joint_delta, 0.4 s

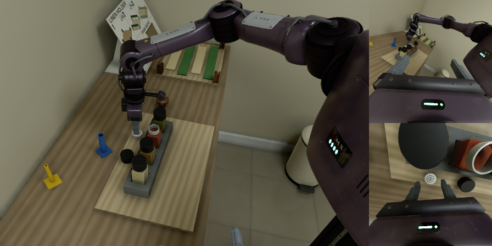R joints 66 63 -88 62 -67 -1 94, 477 -509 65, 0 0 -100, 9 100 0, 54. L joints 25 52 -21 113 -67 41 -113, 396 67 370, -18 -97 -16, -89 9 44, 110. Torso joints 825. Camera 473 238 805, -16 -70 -70, -99 16 7

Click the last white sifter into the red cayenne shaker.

R470474496461534507490500
